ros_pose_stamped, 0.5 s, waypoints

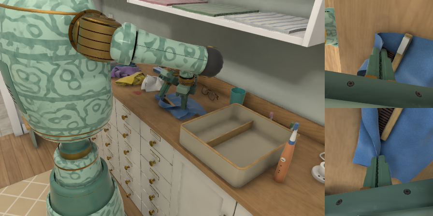R 477 -105 47, 3 6 -100, 87 50 6, 2. L 473 64 34, -51 6 -86, 85 -11 -51, 2. Base. Camera -200 -851 600, 52 70 -49, 81 -58 3
right_pose: {position: {x: 0.4765, y: -0.1054, z: 0.0473}, orientation: {x: 0.500, y: 0.865, z: 0.034, w: 0.000}}
right_gripper: {position: 0.0017}
left_pose: {position: {x: 0.4729, y: 0.0641, z: 0.0340}, orientation: {x: -0.724, y: -0.637, z: 0.178, w: 0.196}}
left_gripper: {position: 0.0021}
base: {forward: 0.0000, left: 0.0000, turn_left: 0.000}

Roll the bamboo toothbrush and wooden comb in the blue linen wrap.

right_pose: {position: {x: 0.4713, y: -0.1177, z: 0.0493}, orientation: {x: 0.573, y: 0.819, z: 0.022, w: 0.000}}
right_gripper: {position: 0.0028}
left_pose: {position: {x: 0.4727, y: 0.0639, z: 0.0341}, orientation: {x: -0.724, y: -0.637, z: 0.178, w: 0.196}}
left_gripper: {position: 0.0030}
base: {forward: 0.0000, left: 0.0001, turn_left: 0.000}
